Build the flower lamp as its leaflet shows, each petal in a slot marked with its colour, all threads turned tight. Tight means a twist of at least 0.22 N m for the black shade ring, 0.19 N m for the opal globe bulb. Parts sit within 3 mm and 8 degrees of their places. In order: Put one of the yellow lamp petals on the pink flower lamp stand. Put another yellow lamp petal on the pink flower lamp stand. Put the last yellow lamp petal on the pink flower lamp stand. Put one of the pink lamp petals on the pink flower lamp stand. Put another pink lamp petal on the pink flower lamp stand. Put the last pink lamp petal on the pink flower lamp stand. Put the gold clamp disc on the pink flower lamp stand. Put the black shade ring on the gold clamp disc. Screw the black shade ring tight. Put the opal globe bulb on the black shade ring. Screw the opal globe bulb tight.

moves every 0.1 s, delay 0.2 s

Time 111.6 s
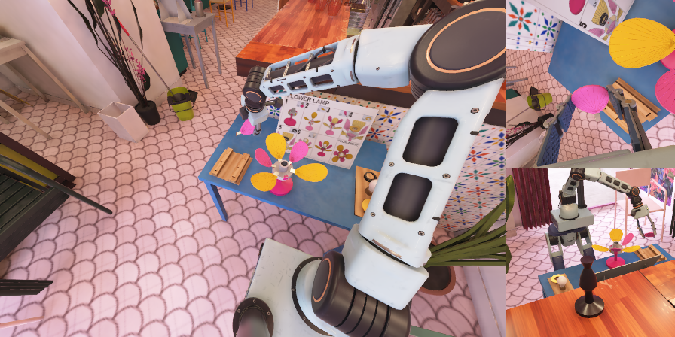C556 R502622390494587549534547419065e564524307

R527484471500536525500e496470448
R526487470495535523500e497478454
R525489468490535521500e503486462
R522493469484533517500e513495478
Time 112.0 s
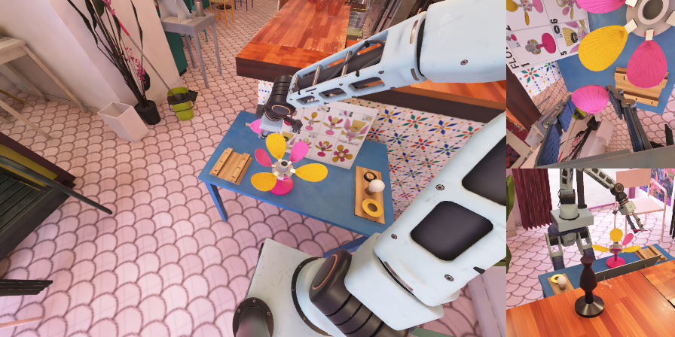C556 R514614377491582556472552419065e565508283

R520496469479529512500
R517498468475527508500
R515500466473526505500
R514502466473524502500
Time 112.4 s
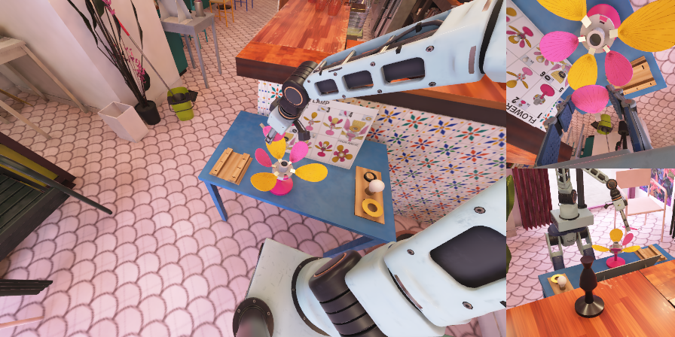C556 R524611364495592539427523435065e568504271

R514503464473522499500
R516504460472521496500
R517506457473519494500e503511522
R517512459478514494500
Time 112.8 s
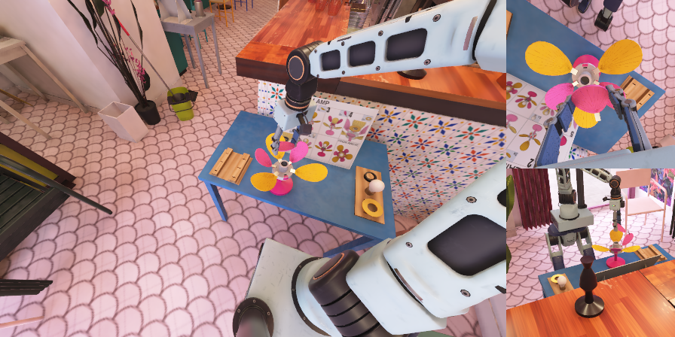C556 R531612346502600497406501465065e570507278

R516519462484509495500
R510525473491504498500
R506529485
R503526494
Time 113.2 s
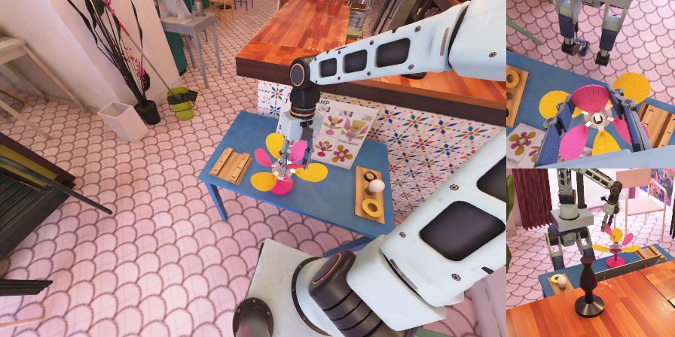C556 R537618332506596474402500479065e572510282

R501520498
R500510500
R500503500
hold
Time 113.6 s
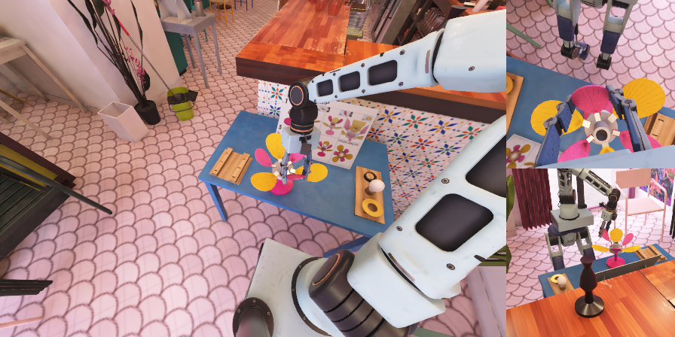C556 R538628329506596472402500480065e574513286

hold
R500501501501500500500
R500502501
R501503500501500500500
R501504500501500500500e504502501
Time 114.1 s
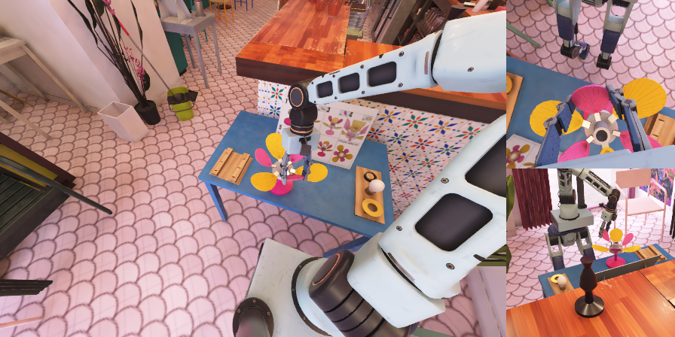C556 R538628329506596473402500480065e574513286

R500504500
R500505500
R500506500
R500506500
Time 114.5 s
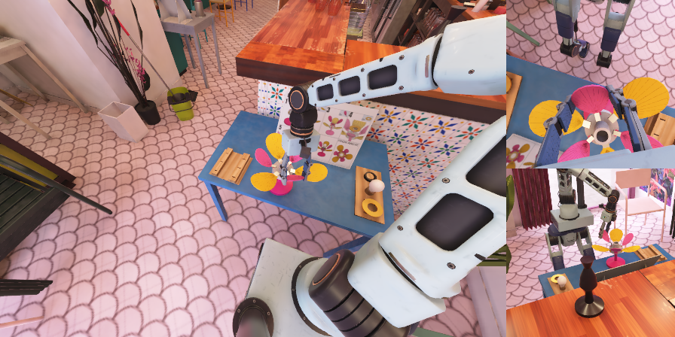C556 R538630329506596474402500480065e575513287

R500507501
R500508501
R500509501
R500508500
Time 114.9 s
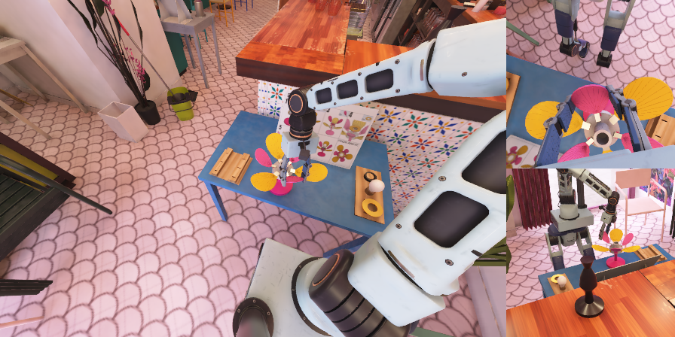C556 R538633329506596474402500479065e575515289

R500505500
hold
hold
hold
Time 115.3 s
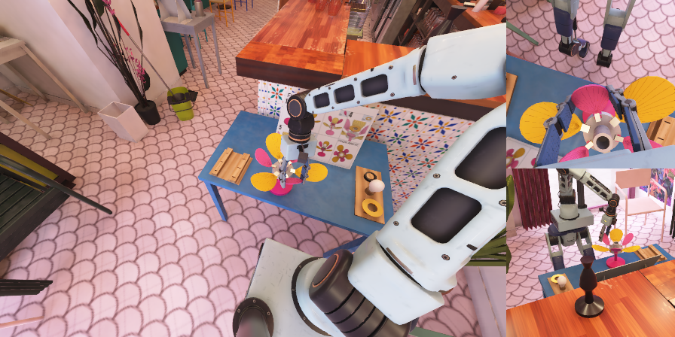C556 R538636329506596474402500480065e575516291

R500500500500500500512
hold
hold
hold
hold
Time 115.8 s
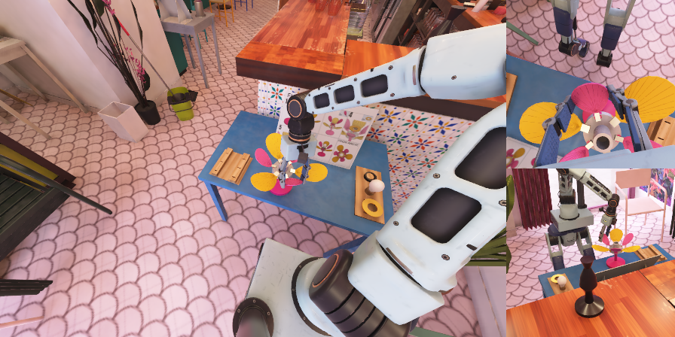C556 R538636329506596474402500480077e575516291

hold
R500494500
R501486500
R507474499
R516467498501500500500
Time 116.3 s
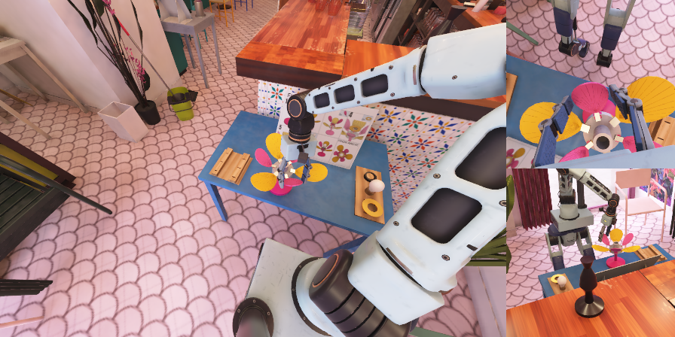C556 R538635329506596474402500480077e575515290

R532473496505500499500e498481459
R548484494510500498500e494478448
R557494493515501497500e474473442
R558501494518501497503e448473448
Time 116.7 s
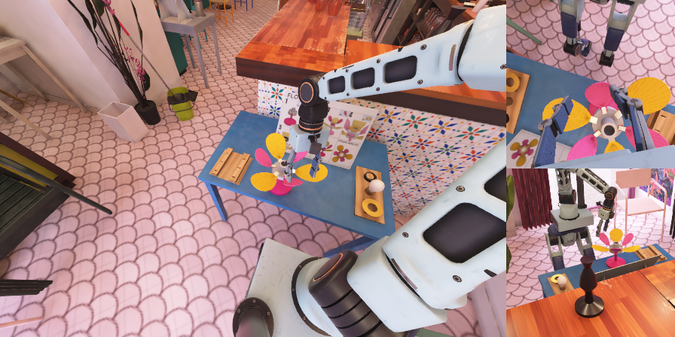C556 R545623329506597477402501479077e574508277

R557507495518501497500e447481463
R557512495516502497504
R557518494511503499500
R556522493506504500503
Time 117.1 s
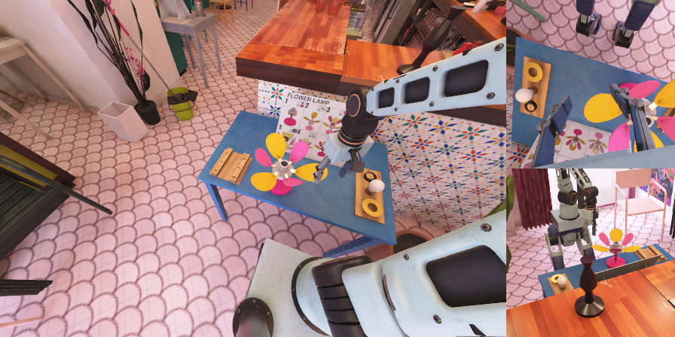C556 R570623326509600502402509482080e558498256

R554526494503504501500
R552529495501505501503
R551531494499505502500
R549533494498506502504e550526506
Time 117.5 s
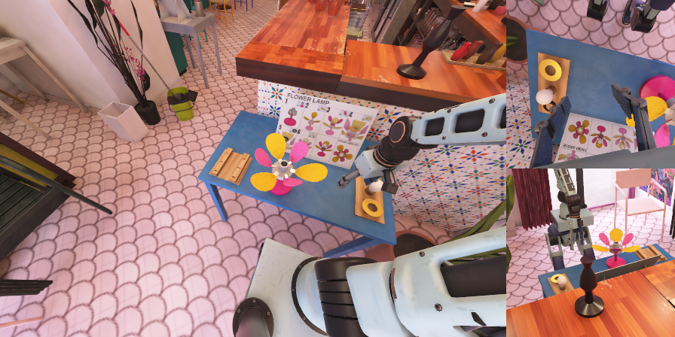C556 R594632323509599513401510488085e569501254

R549535494497507502500
R547536494496507503503
R543534495494506504500
R536530495494505503500
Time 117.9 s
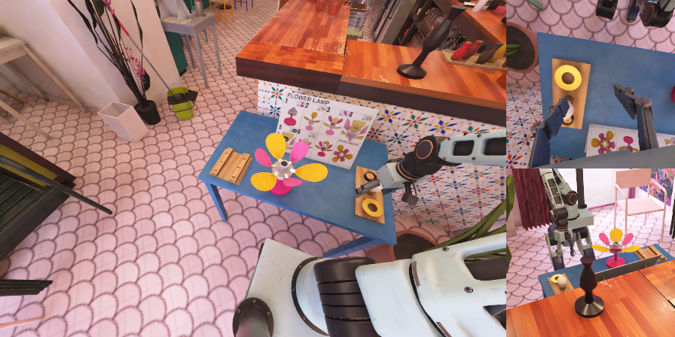C556 R615646320506599510400506497093e591512256

R526523497494504502500
R516514498496503501500
R506507499
hold
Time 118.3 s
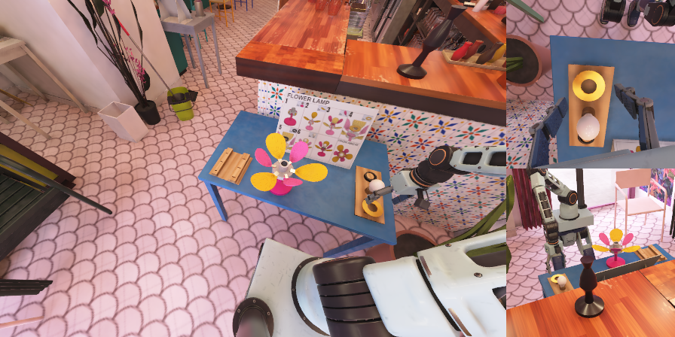C556 R631658317500600502400500504096e606525260

hold
R500500501499500500500
hold
hold
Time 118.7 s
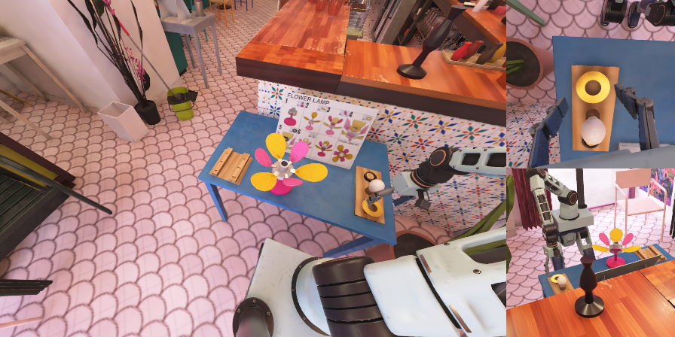C556 R633660317500600500400500505096e607527261

R498507500
R497515501501500500500
R497523502
R497527501
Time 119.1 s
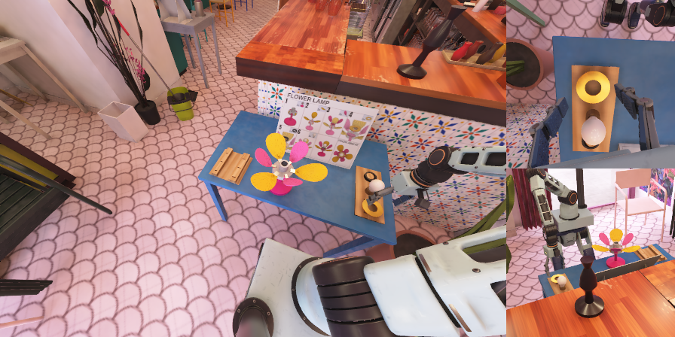C556 R633661317500600500400500505096e608527262

R498525501e510515509
R500519501
R501510499
hold
